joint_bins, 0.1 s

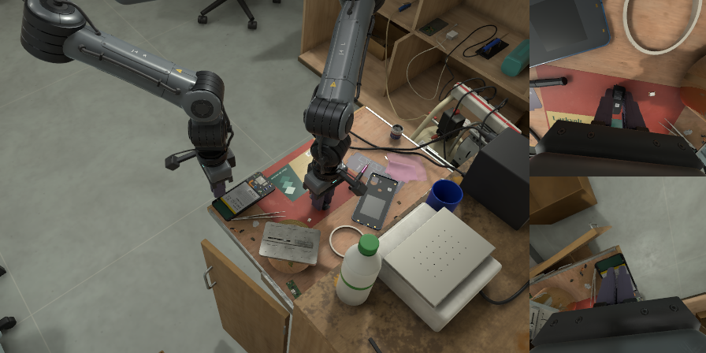R joints 93 0 -117 74 -64 10 64, 508 12 818, 0 0 -100, -98 -20 0, 7. L joints 87 27 -120 68 -60 9 -23, 573 255 763, 0 0 -100, 40 -92 0, 20. Torso joints 374. Camera 1137 -33 1696, -58 15 -80, 26 97 -1

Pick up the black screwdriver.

132 126 121 130 135 132 93 24 128 128 128 128 128 128 128 47 128
